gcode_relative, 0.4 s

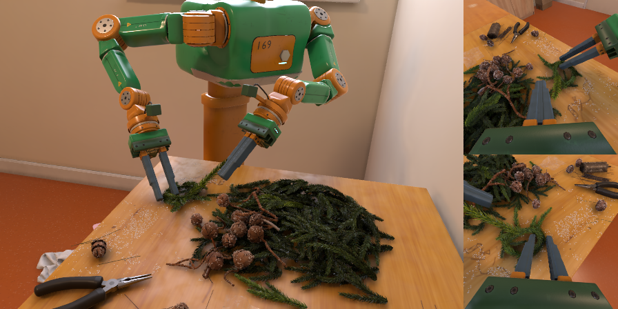R 276 -364 17, 74 -1 -67, -5 -100 -4, 23. L 337 -259 65, 12 -76 -64, -99 -13 -3, 0. Camera 927 -627 414, -77 50 -41, 53 85 3

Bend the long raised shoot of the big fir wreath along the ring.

T1 G91 G1 X0.0 Y0.0 Z0.0 A0.0 B0.0 C0.0 S0.3
T2 G91 G1 X-30.2 Y5.7 Z-0.1
